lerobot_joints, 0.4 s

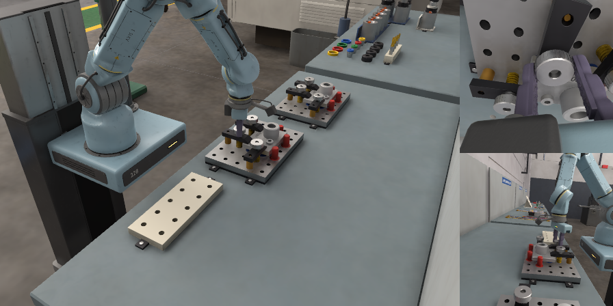R joints 7 34 45 129 -56 39 -142, 400 183 89, 1 0 -100, -42 91 0, 35. Torso joints 503. Base. Camera 871 -672 667, -42 72 -56, 86 51 0
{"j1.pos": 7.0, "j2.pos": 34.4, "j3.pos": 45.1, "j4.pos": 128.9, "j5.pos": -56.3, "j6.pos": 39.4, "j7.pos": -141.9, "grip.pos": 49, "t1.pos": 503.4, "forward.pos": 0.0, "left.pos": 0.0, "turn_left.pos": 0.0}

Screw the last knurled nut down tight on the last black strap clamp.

{"j1.pos": 0.3, "j2.pos": 30.6, "j3.pos": 36.4, "j4.pos": 131.0, "j5.pos": -46.8, "j6.pos": 33.3, "j7.pos": -104.9, "grip.pos": 1, "t1.pos": 503.2, "forward.pos": 0.0, "left.pos": 0.0, "turn_left.pos": 0.0}
